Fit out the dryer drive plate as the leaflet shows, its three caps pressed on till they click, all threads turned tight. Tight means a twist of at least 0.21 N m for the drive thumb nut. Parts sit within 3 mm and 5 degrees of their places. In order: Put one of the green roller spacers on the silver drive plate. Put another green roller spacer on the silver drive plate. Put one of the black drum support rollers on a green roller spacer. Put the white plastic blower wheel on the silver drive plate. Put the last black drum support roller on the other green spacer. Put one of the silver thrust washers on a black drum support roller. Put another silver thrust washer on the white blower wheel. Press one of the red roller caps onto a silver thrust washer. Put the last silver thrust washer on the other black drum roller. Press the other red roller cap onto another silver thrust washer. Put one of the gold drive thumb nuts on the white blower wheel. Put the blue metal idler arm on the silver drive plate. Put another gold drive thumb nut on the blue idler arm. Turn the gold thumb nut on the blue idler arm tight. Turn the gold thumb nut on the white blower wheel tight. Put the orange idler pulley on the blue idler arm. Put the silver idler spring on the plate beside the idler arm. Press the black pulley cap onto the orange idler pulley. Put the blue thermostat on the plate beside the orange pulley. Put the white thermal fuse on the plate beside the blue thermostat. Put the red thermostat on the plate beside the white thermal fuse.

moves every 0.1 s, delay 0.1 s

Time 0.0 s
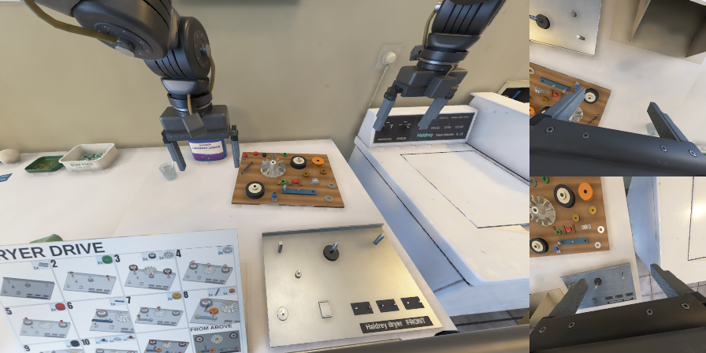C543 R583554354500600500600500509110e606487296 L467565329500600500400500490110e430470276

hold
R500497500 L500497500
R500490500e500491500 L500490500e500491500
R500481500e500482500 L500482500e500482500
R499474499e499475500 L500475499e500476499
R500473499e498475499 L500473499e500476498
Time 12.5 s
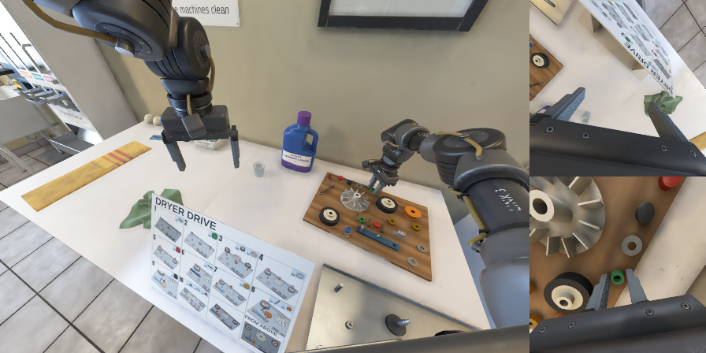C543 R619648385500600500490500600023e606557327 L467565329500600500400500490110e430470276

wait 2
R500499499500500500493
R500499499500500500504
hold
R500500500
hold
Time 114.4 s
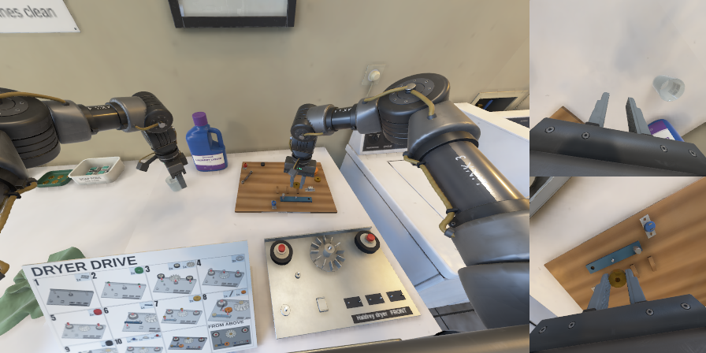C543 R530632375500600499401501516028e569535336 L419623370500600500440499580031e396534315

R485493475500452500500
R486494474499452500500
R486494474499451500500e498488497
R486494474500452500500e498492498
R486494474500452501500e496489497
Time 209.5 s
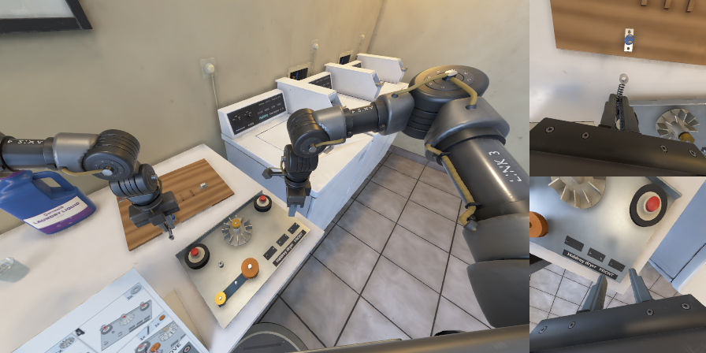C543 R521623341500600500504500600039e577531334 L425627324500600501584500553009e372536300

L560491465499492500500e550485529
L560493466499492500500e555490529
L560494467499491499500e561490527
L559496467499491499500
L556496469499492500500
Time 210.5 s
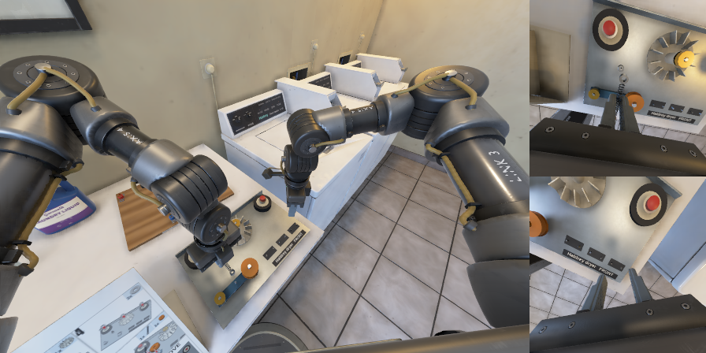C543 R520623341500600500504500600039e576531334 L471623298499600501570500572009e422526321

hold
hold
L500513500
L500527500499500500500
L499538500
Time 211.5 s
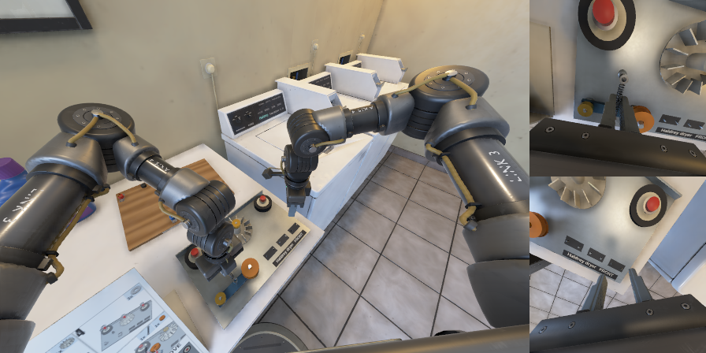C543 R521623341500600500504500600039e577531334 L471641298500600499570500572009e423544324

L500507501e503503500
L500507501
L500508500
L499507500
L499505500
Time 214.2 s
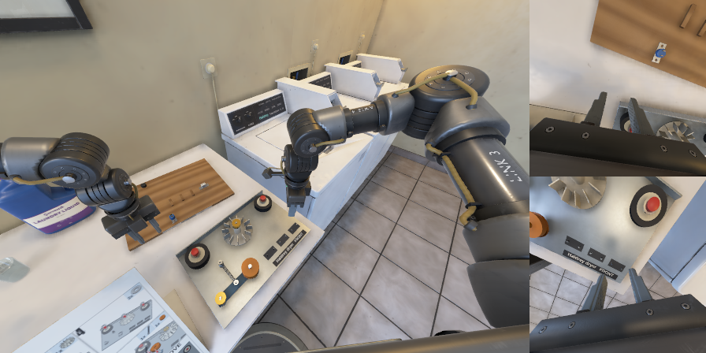C543 R521623341500600500504500600039e577531334 L409625319500600500570500572039e362533288

L438498521
L438498521
L438498521e492501487
L440497520e496497492
L444495519
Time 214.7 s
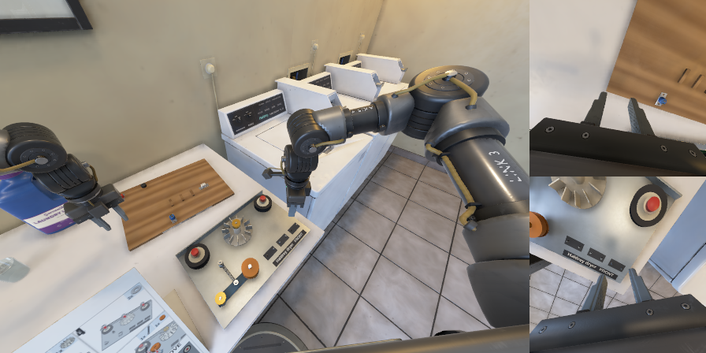C543 R521623341500600500504500600039e577531334 L378625329501600500570500572039e353535277

L456495516
L469496512
L484498507
hold
hold
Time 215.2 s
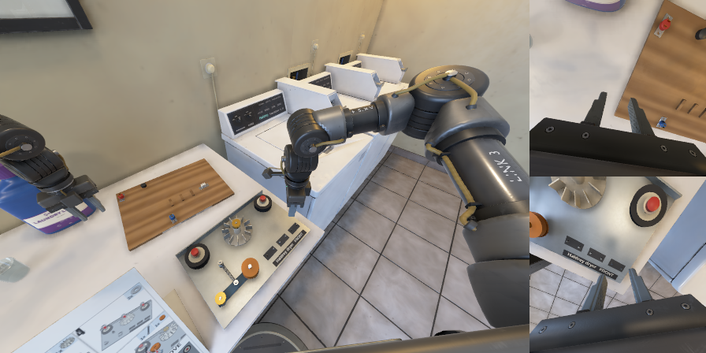C543 R521623341500600500504500600039e577531334 L357623335500600500570500572039e354534277

hold
B503500495
B512500481
L501500502 B523499462
R502502504 L503501505 B532498448
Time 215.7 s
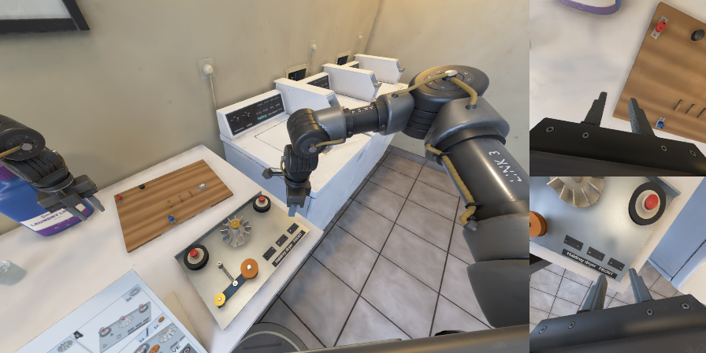C543 R521623342500600500504500600039e577532336 L357623336500600501570500572039e354535279

R504503505 B533498446
L503500503 B528499456
B516499474
R498496494
R496496492 L496498490
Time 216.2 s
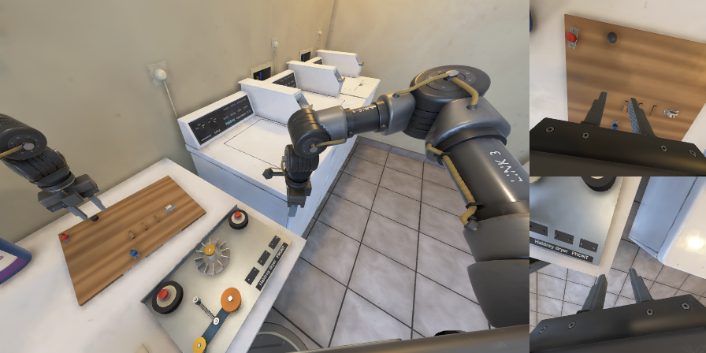C544 R521624340500600499504501600039e576531331 L357623334499600499570501571039e353534275

hold
hold
hold
hold
hold
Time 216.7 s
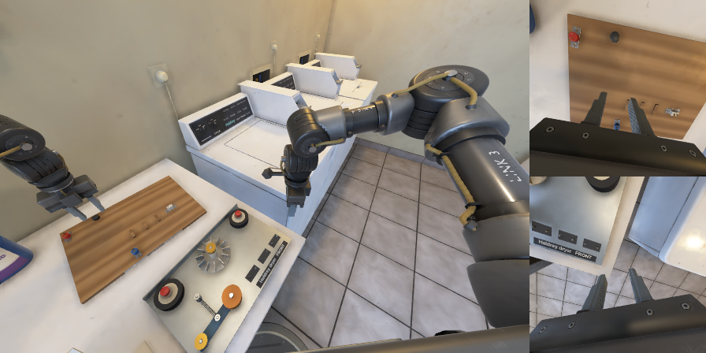C543 R521623342500600500504500600039e577532335 L357623335500600500570500571039e354535278

R500498497
hold
hold
L501500502
L496504503
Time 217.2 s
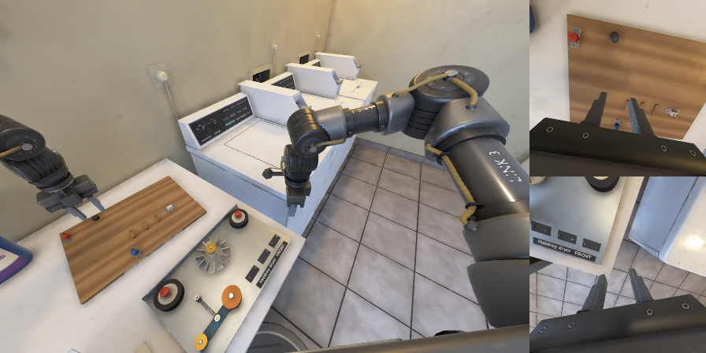C543 R521623341500600500504500600039e577532335 L357623335500600500570500571039e354535278

L487510505
L476520510
L466528516
L460534520e514528527
L458534521e517535530
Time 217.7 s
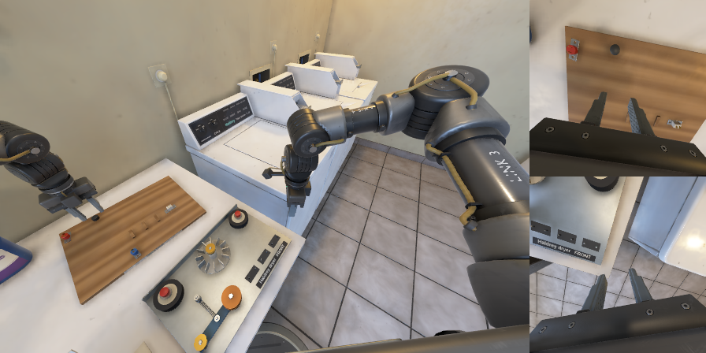C543 R521623341500600500504500600039e577532335 L349630339500600500570500572039e356539282

L464530518e521536531
L472523512
L484513507
L492505504
hold
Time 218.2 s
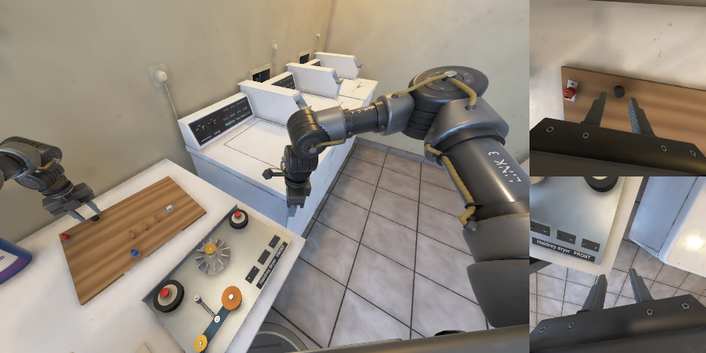C543 R521623341500600500504500600039e577532334 L333643346500600500570500571039e365554295

hold
hold
hold
hold
L500500499
hold
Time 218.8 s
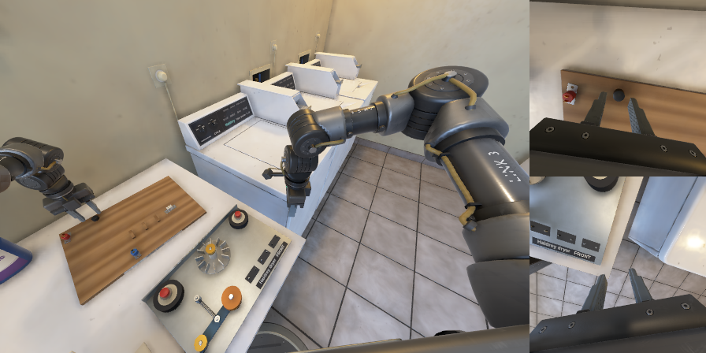C543 R521623341500600500504500600039e577532334 L333643347500600500570500571039e366555296

hold
hold
L500505501
L500511502
L501514501
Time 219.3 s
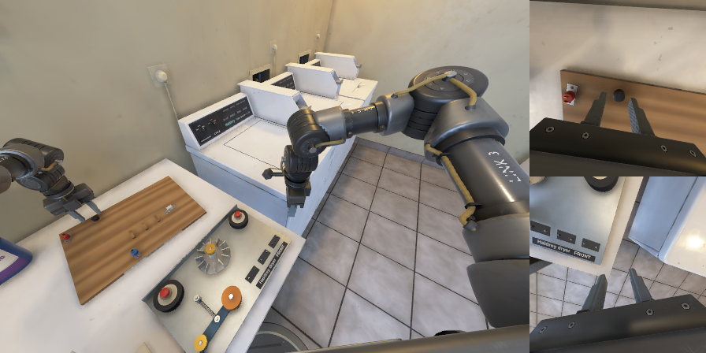C543 R521623341500600500504500600039e577532335 L333645347500600500570500572039e366555296

L501511501
L500507500
hold
hold
L500499500500500500472
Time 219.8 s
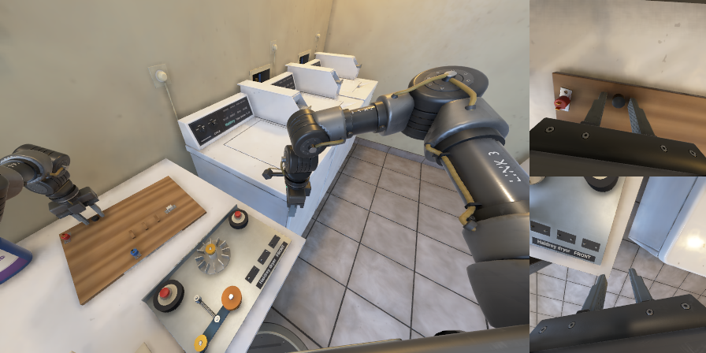C543 R521623341500600500504500600039e577532334 L333649347500600500570500571039e367559298

hold
hold
hold
hold
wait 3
L506489498
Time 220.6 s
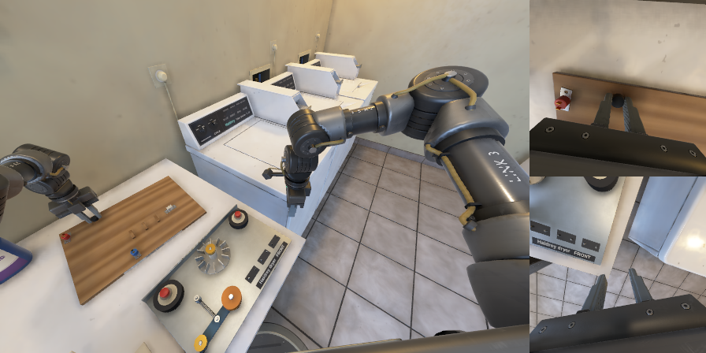C543 R521623341500600500504500600039e577532334 L333649347500600500570500571021e367559298

L515479495
L532474489500500499500
L547477483
L558480479
L562483478
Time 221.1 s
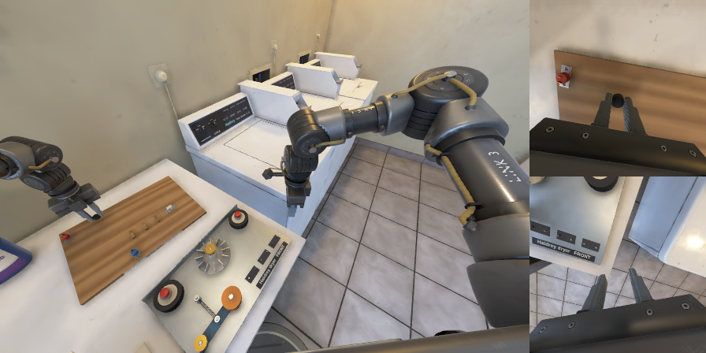C543 R521623341500600500504500600039e577532334 L344640343500600500570500572021e358549288

L563487478
L564488478e498485494
L564490477e502484500
L565490476e505487505
L564492475e509492511
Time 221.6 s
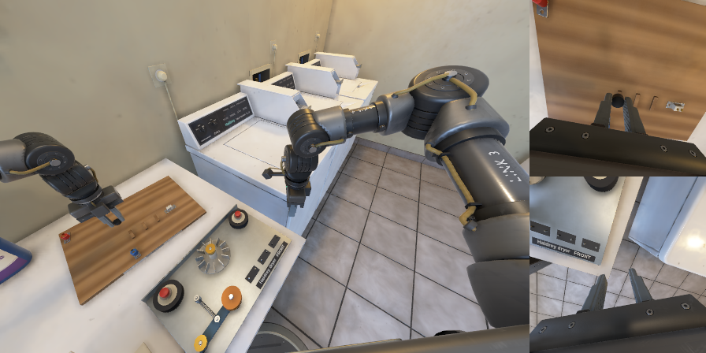C543 R521623341500600500504500600039e577532334 L375633333500600501570500571021e354542280

L564492476e515487518
L564493476e518484522
L565493476e523486527
L565494475
L565493475
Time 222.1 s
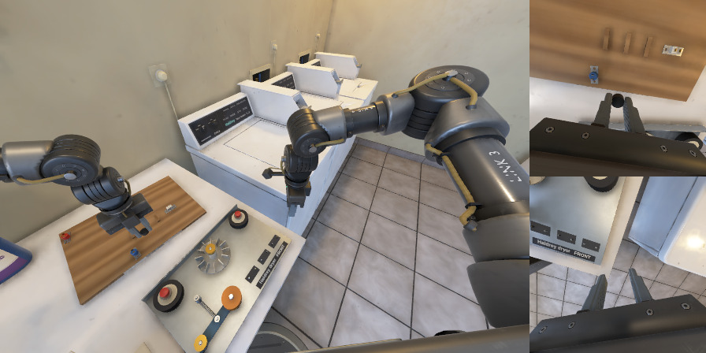C543 R521623341500600500504500600039e577532334 L403629323500600501570499571021e361536288

L565493474
L564494475e551490540
L564495474e558488540
L563495474
L564494473499500500500
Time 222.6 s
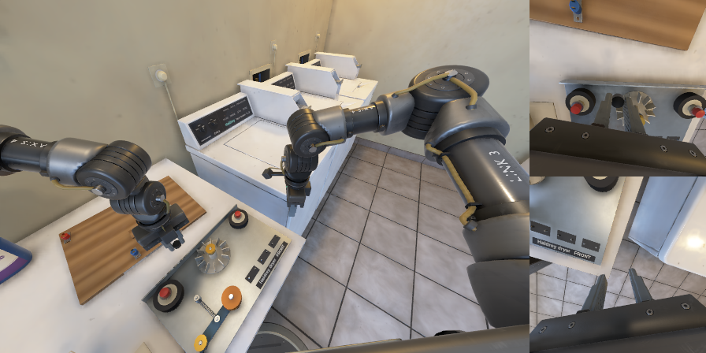C543 R521623341500600500504500600039e577532334 L437625310500600501570499572021e382531307

L563494472
L561494472
L558495472
L547496477e562491507
L533497483
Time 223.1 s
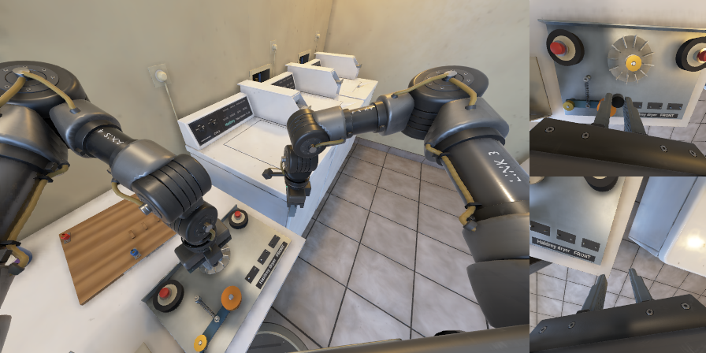C543 R521623341500600500504500600039e577532334 L468623296500600500570500572021e419527320

L517498491
hold
hold
L499500500
hold
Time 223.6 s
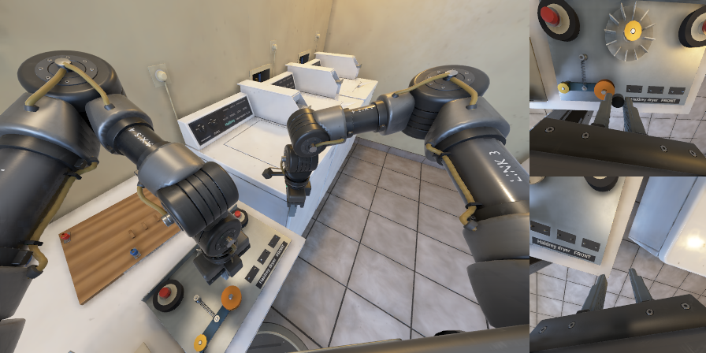C543 R521623341500600500504500600039e577531334 L477622292500600500570500572021e431525321

B497500500
B487500500
B478500498
B477500492
hold
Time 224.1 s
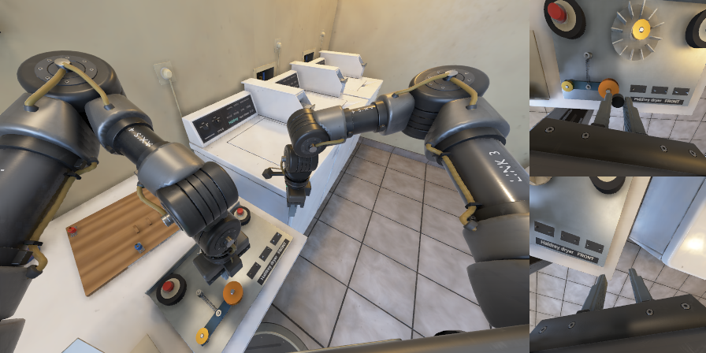C544 R521623341500600499504501600039e577531333 L477622291500600499570500572021e431525319

hold
hold
hold
hold
hold
